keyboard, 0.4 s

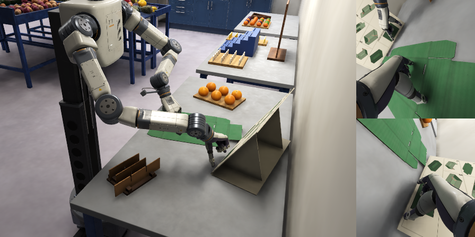R 199 744 980, 34 91 -22, 52 0 85, 68, tips 16 -8 123, 15 106 124, 6 44 75, -10 40 66, -22 39 60. L -6 762 1271, 11 99 9, -53 -1 85, 74, tips 15 13 122, 15 -108 123, 6 -44 74, -10 -40 66, -22 -39 60. Base. Camera 1624, 2 50 87, 100 -4 0

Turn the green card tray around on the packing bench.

R> r1 w26 i1 e15 j4 z4 thumb -1 -3 0 L> a6 r18 s26 q7 x6 thumb -3 3 0
